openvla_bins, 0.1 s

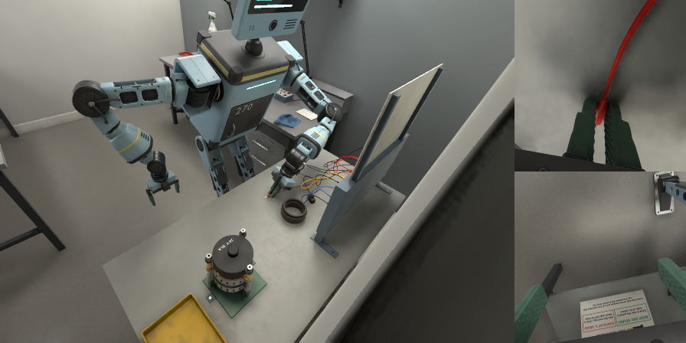R -425 115 1095, -8 73 67, 71 -43 55, 110. L 70 104 1100, -47 77 43, 43 62 -65, 11. Base. Camera 1563, 9 -75 -66

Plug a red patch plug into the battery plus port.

128 128 128 128 128 128 255 132 114 117 128 126 126 0 128 128 128
